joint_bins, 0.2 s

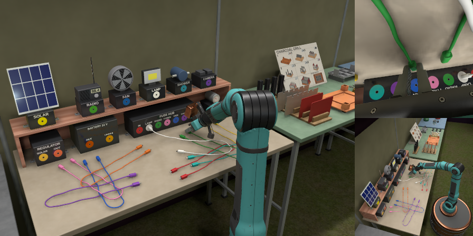R joints 11 2 119 59 36 -86, 752 -20 19, 63 40 -67, -53 85 0, 12. Base. Camera -638 446 819, 86 -25 -45, -28 -96 -1

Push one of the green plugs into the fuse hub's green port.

128 126 125 122 131 136 1 128 128 128
